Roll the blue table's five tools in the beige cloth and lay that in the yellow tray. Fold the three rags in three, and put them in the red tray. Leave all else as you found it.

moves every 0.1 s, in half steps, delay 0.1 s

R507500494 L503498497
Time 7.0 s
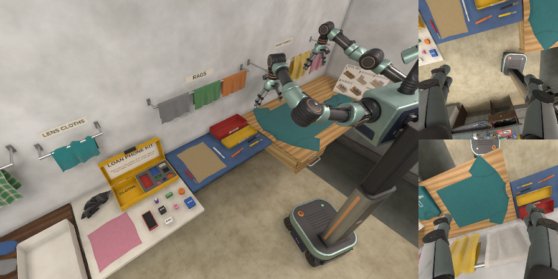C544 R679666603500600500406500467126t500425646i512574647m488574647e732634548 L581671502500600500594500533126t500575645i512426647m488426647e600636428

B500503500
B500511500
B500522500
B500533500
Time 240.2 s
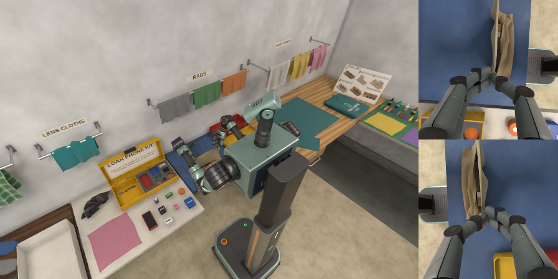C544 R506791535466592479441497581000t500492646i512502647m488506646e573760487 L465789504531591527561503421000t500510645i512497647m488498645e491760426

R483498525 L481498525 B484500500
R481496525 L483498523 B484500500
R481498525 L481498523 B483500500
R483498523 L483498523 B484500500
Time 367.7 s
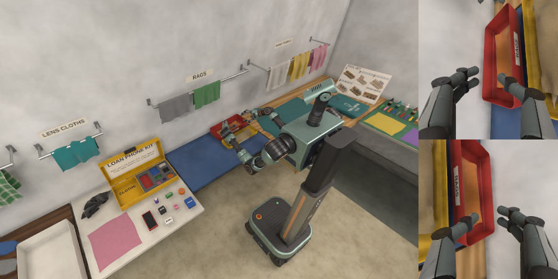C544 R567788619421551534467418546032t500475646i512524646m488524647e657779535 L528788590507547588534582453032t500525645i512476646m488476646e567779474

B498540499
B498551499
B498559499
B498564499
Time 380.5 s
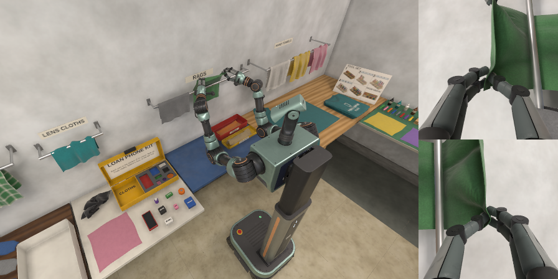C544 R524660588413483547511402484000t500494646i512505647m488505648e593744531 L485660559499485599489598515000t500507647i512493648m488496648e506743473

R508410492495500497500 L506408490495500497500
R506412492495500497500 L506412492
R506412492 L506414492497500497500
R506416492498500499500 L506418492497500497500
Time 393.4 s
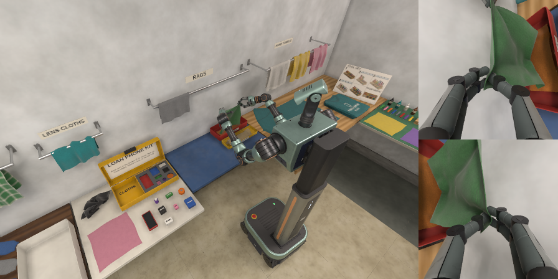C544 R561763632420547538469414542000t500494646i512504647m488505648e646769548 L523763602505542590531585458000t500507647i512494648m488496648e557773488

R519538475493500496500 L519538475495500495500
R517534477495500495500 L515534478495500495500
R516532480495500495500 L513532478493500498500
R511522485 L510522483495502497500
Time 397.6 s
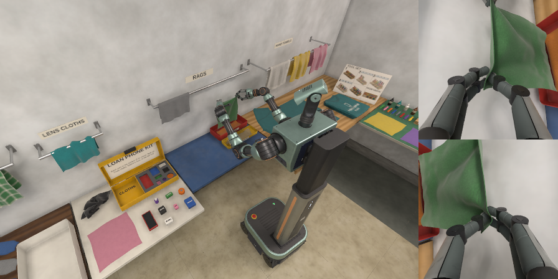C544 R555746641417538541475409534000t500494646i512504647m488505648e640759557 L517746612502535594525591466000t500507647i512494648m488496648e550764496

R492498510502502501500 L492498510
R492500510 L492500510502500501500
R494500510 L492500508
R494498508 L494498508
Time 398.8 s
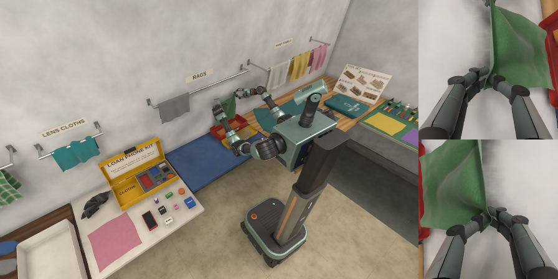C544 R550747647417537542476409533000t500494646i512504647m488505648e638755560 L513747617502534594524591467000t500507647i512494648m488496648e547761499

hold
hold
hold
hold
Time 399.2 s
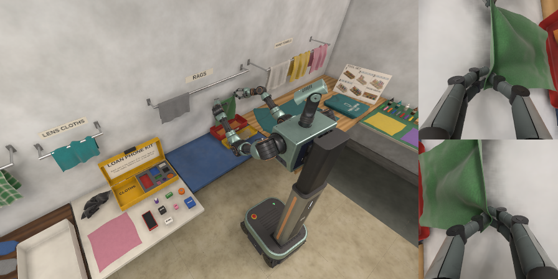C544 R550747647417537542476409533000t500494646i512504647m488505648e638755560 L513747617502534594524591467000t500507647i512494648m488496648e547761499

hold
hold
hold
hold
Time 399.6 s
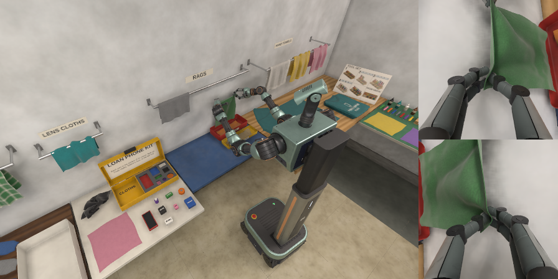C544 R550747647417537542476409533000t500494646i512504647m488505648e638755560 L513747617502534594524591467000t500507647i512494648m488496648e547761499

hold
R501500498 L501502498
R503506497500498500500 L501506498
R503512497 L501512496
R503518497 L503516495
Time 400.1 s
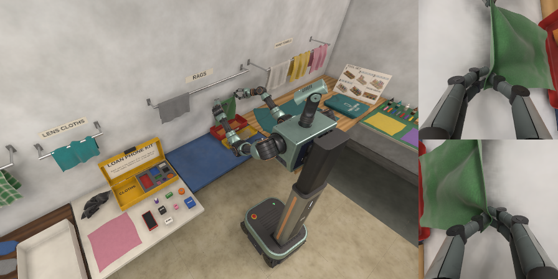C544 R551749647417537541475409533000t500494646i512504647m488505648e639755560 L513749617502534594524591467000t500507647i512494648m488496648e548761498

R501520496 L503520495
R501518496 L503518495
R503514495500500498500 L503516495498500499500
R505512495 L503512495
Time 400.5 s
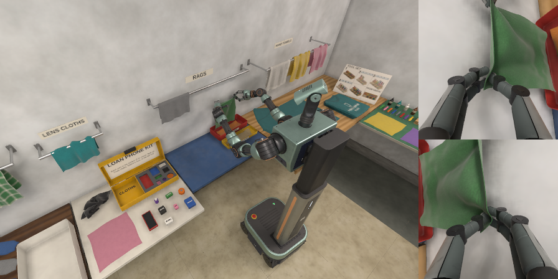C544 R551753646417538541475409533000t500494646i512504647m488505648e639757558 L513753616502534594525591466000t500507647i512494648m488496648e548763497

R504506493 L504506493
R504502493 L506504490
R506498490 L508500490
R509500487 L508500490
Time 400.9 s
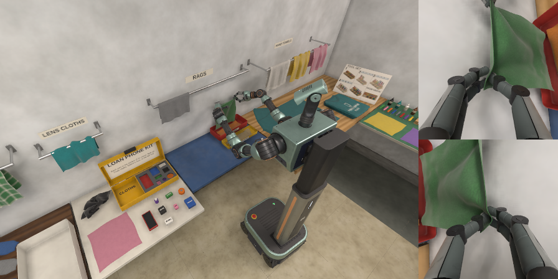C544 R552754645417538541475409533000t500494646i512504647m488505648e640758557 L514754615502535594525591466000t500507647i512494648m488496648e549764496

R509500487 L509500487
R509500487 L509498486
R509500487 L509498486
R511500485 L511500485
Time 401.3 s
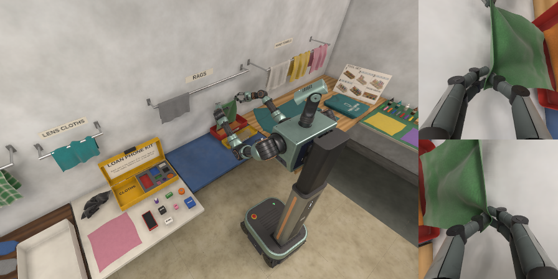C544 R553755643417538541475409533000t500494646i512504647m488505648e641761556 L516755613502535594525591466000t500507647i512494648m488496648e551766494

R512500483 L513502485
R512500483498500500500 L513500485
R512502483 L512500483
R512500483 L512500483500500498500
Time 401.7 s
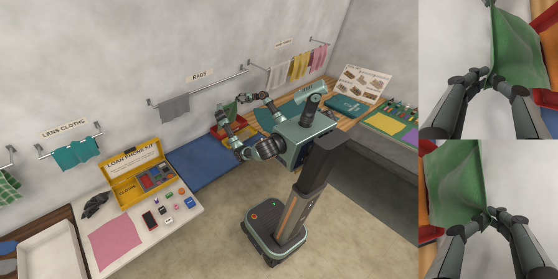C544 R556755639417538541475409534000t500494646i512504647m488505648e643764553 L518755609502535594525591466000t500507647i512494648m488496648e553769492

R512500483500500498500 L512504483498500499500
R510502483 L513502485498500499500
R511506485498500499500 L511504485498500499500
R511508485498500499500 L511508485498500499500
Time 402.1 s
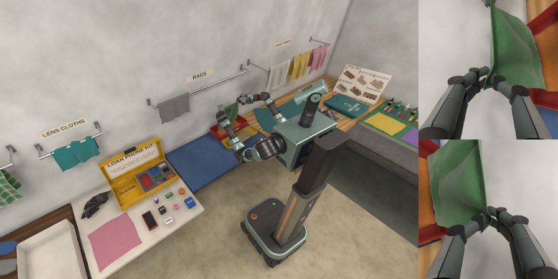C544 R558756636418540540474410535000t500494646i512504647m488505648e644766551 L520757607503536593526590464000t500507647i512494648m488496648e555771491

R511512485498500499500 L511512485498500499500
R509512486498500499500 L509512487498500499500
R508510490497500497500 L507510488498500499500
R506506492 L506506490498500499500
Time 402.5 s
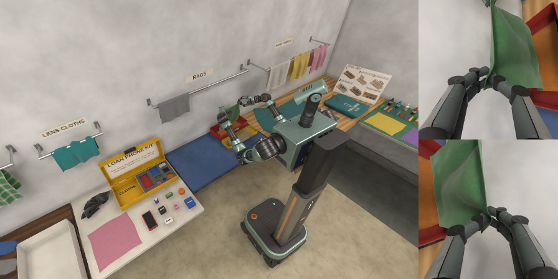C544 R560759634418542540473411537000t500494646i512504647m488505648e645768549 L522759604503538593527589463000t500507647i512494648m488496648e557772489

L503502495
hold
hold
hold
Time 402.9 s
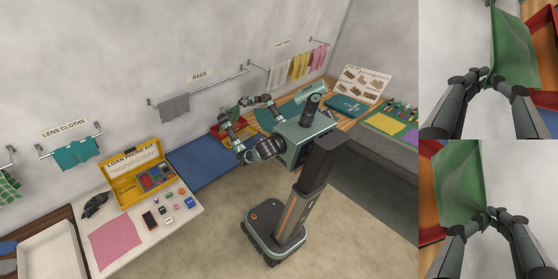C544 R560760634419542540472411537000t500494646i512504647m488505648e645768549 L522760604503538592527588462000t500507647i512494648m488496648e557773489

hold
hold
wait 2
R501498498
R503502495498500500500 L503502495500500498500
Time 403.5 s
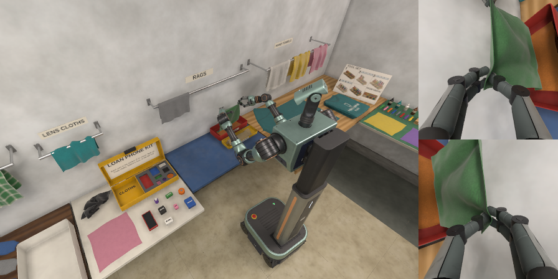C544 R560760634419542540472411537000t500494646i512504647m488505648e645768549 L522760604503538592527588462000t500507647i512494648m488496648e557773489

R506508490496500499500 L508508490497500497500
R511516485493500498500 L512516483497500497500
R514522480493500496500 L516522480495500495500
R514524480495500495500 L516526480493502496500
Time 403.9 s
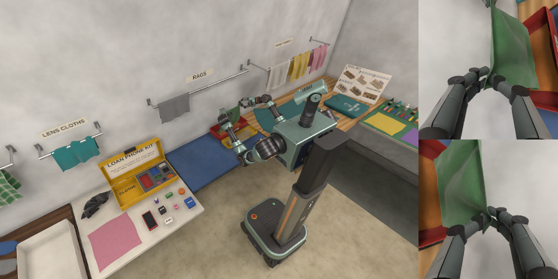C544 R562764631420546538470414541000t500494646i512504647m488505648e646770548 L524764601504541591530586459000t500507647i512494648m488496648e558774486

R512524481495500495500 L514522480493502496500
R510526483493500496500 L512526483495500495500
R509526486495500495500 L511526485495500495500
R509524487495500497500 L509524487495500497500
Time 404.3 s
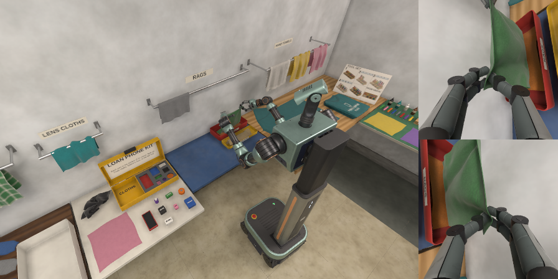C544 R564769628421550536468416544000t500494646i512504647m488505648e648772545 L526769598506545589532584456000t500507647i512494648m488496648e560776484

R509524487495500497500 L507522488495500497500
R508520490 L506518490
R504512493498500499500 L506512492498500499500
L503506495
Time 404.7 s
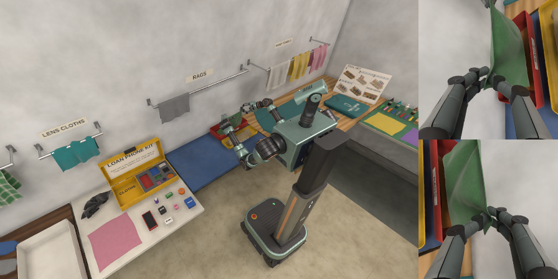C544 R565773627422552535467418547000t500494646i512504647m488505648e649774543 L528773596507547588534582454000t500507647i512494648m488496648e562778482

R501500498
hold
hold
hold
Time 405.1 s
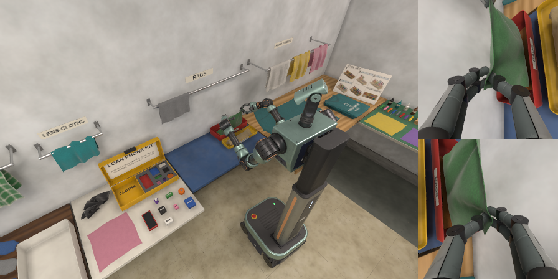C544 R565774627422552534466418547000t500494646i512504647m488505648e649774543 L528774596507547588534582454000t500507647i512494648m488496648e562778482

hold
hold
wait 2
R499502502501500498500 L500502500
R495506505 L500506502
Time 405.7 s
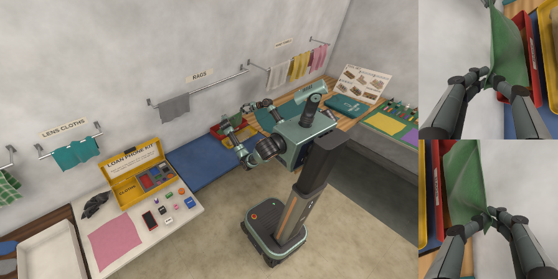C544 R565774627422552535466418547000t500494646i512504647m488505648e649773544 L528774596507547588534582454000t500507647i512494648m488496648e562778482

R492512510 L497512503
R491516513 L495518505
R490520517 L492522508
R486522520502500501500 L491522513
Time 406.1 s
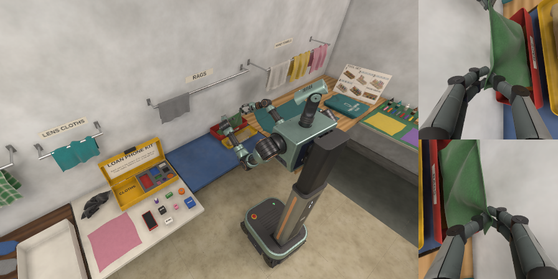C544 R563777629422553535466418546000t500494646i512504647m488505648e648772545 L527777598507547588534582454000t500507647i512494648m488496648e561777482

R483526523 L486526518
R481528525 L483528523502500501500
R480530528 L478530528
R478532528502500501500 L476532530
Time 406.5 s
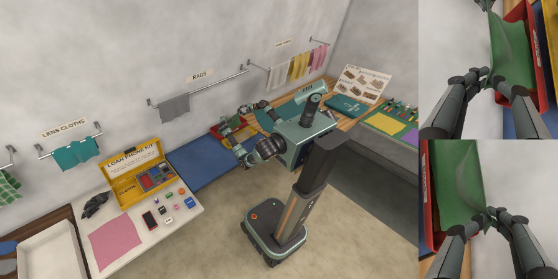C544 R559784636422552535466418546000t500494646i512504647m488505648e646769548 L523784603507546588533583454000t500507647i512494648m488496648e558776484

R478532528 L478532530
R481530525 L480530528
R483530523 L481530525
R485532522 L482532521
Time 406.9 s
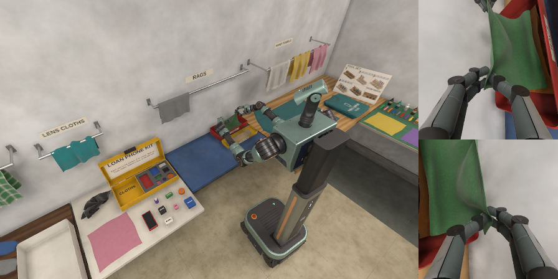C544 R555790641422551535467417545000t500494646i512504647m488505648e643764553 L519790609507546588533583454000t500507647i512494648m488496648e553772488

R485532522 L484534520
R484532520500500498500 L484532520
R487526515 L488528517
R490520511498500499500 L491522513500500498500
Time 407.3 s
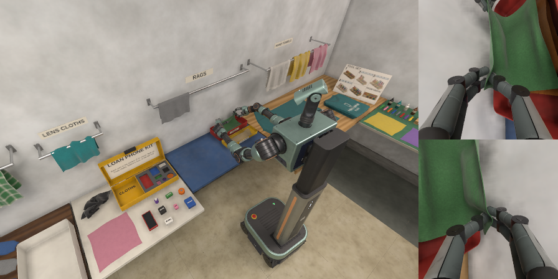C544 R551798646422551535466418545000t500494646i512504647m488505648e639756559 L515797614507546588533583454000t500507647i512494648m488496648e550768492

R495512505 L495512505
R500504502 L498504500
hold
hold
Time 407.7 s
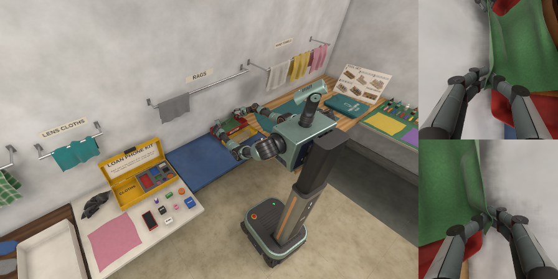C544 R550801648422552535466418546000t500494646i512504647m488505648e638752562 L514800615507546588534582454000t500507647i512494648m488496648e548766494

L501498498
R501496496
hold
hold
hold
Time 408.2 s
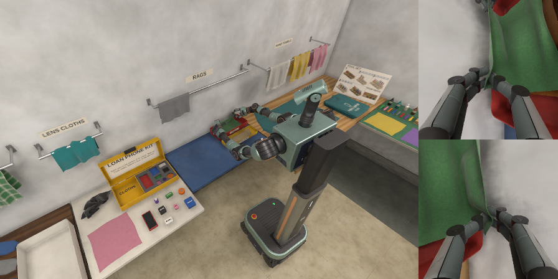C544 R550801648422552535466418546000t500494646i512504647m488505648e638751562 L514800616507546588534582454000t500507647i512494648m488496648e548766494

hold
R503494495
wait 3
R504502493498500499500 L503502495498500500500
R508508490 L506508492496498499500
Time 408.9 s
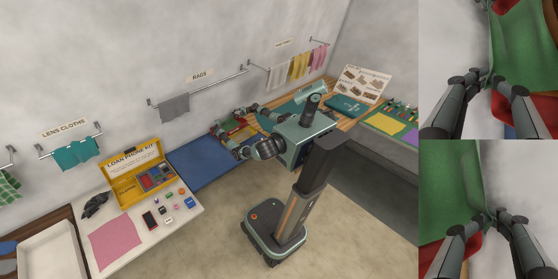C544 R550801647422553534465419547000t500494646i512504647m488505648e638752562 L514801615507547588534582454000t500507647i512494648m488496648e548766494

R509514486495502497500 L510514489493498496500
R511514485493502496500 L509514487492500494500
R512508483490500494500 L511508485490500494500
R514504482490498492500 L512504483488500493500
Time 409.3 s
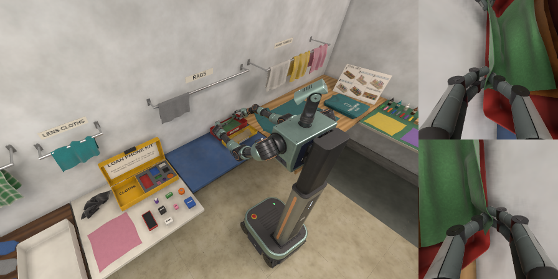C544 R552804645424557532463422551000t500494646i512504647m488505648e639754560 L515804613508552585537578449000t500507647i512494648m488496648e549767493

R516502480489500490500 L514502482487500491500
R515500478487500491500 L516502480487500491500
R515498476487500491500 L515500478487500491500
R515494478487500491500 L516496480487500491500
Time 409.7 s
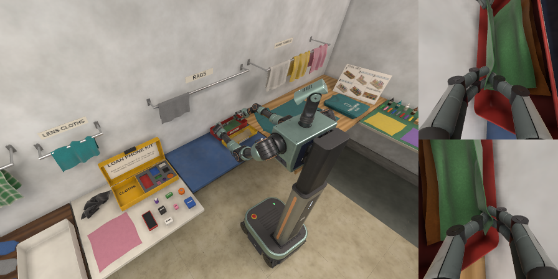C544 R555805641428564527458429557000t500494646i512504647m488505648e640757558 L519805609512559580542570443000t500507647i512494648m488496648e550768492

R517492475487500491500 L515492478487502491500
R517488477487500491500 L517490477490502492500
R514492480490500492500 L514490480492500494500
R511492485495500495500 L511492485493500496500
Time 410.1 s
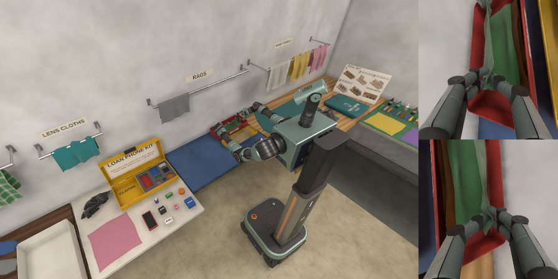C544 R558804637433571521454437563000t500494646i512504647m488505648e640759557 L522804605516564575546563437000t500507647i512494648m488496648e551769491

L506494492495500497500
hold
hold
hold
hold
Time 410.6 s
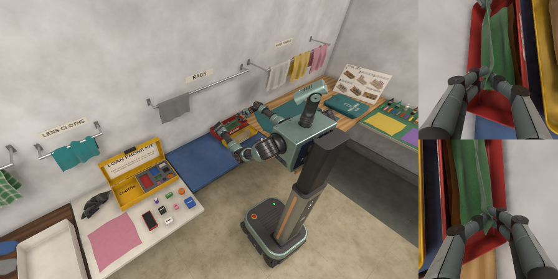C544 R558804636433572521453438563000t500494646i512504647m488505648e641760556 L522803604516565574547561436000t500507647i512494648m488496648e552769491

hold
hold
R500498500
hold
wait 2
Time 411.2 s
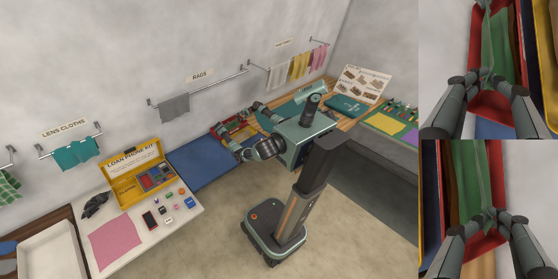C544 R558804636433571521453438563000t500494646i512504647m488505648e640759557 L522804604516565574547561436000t500507647i512494648m488496648e552769491

R503496497498500500500t500510495i500493497m500491496 Lt500488494i500511495m500508496
Rt500498498i500504499m500502498 L501496498502500500500t500500497i500499497m500497498
R503496495t500485499i500515499m500514499 L501496496t500514498i500487498m500485499
R502496493t500481500i500518500m500518500 L501494496t500518499i500483499m500483499
R502494493t500484500i500517500m500516500 Lt500517500i500484500m500483500
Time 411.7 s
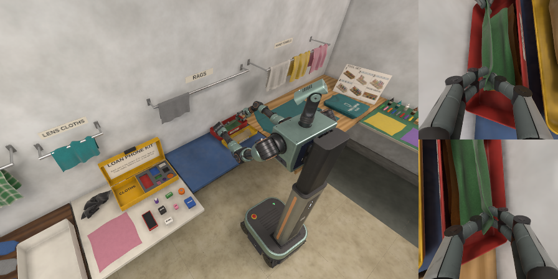C544 R559803636433572520453439564016t500483645i512515646m488515647e641760557 L522803604517565575547561436015t500517645i512485646m488486646e552770490

R504492493t500492500i500509500 L503492495t500508500m500490500
R504492493 L503492495i500496500
R506492492 L503492495
R506490490 L505492495
